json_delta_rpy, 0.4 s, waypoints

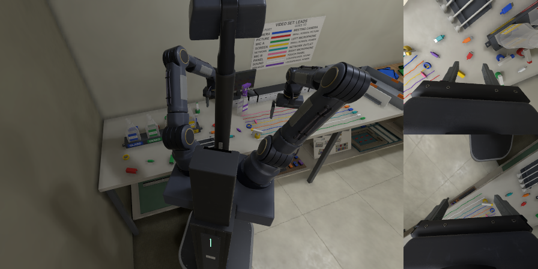R 332 -252 319, 0 0 -100, 0 100 0, 110. L 520 145 198, 0 0 -100, 16 99 0, 55. Base. Camera -536 -69 970, 70 19 -69, 24 -97 -3

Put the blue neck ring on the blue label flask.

{"right": {"position": {"x": 0.0, "y": 0.1, "z": 0.0}, "rotation": {"roll": 0.1, "pitch": 0.0, "yaw": 0.0}}, "left": {"position": {"x": 24.8, "y": -76.5, "z": -29.0}, "rotation": {"roll": 0.0, "pitch": 0.3, "yaw": -37.7}}}
